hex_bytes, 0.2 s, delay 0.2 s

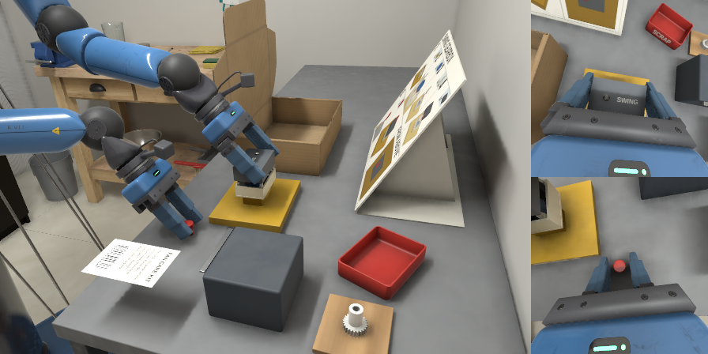R -165 424 606, 57 80 -16, -26 0 -96, 36. L -23 349 687, 64 74 -19, -29 0 -96, 87. Base. Camera 447, -3 48 88, 100 6 0

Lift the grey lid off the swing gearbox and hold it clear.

8008008008008008009E08D97F67248008008002D7800800800
